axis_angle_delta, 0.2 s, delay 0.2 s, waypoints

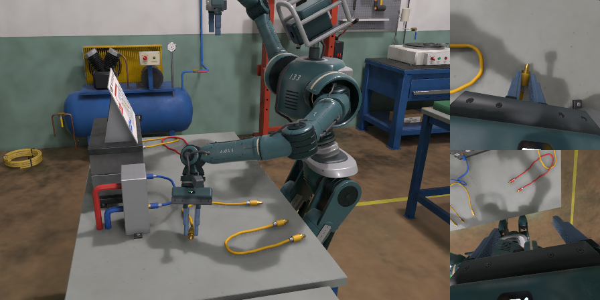R 347 -230 1368, 0 0 -100, 0 -100 0, 110. L 550 423 893, 13 48 -87, 97 -23 2, 16. Base. Camera 688 1404 1517, -21 -91 -36, -97 23 1

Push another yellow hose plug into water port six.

right position: 0.0 0.0 0.0
left position: 0.7 -5.9 7.5; rotation: 0.00 0.01 -1.00 15.1; gripper: 0.8
base: 0.1 0.0 0.0
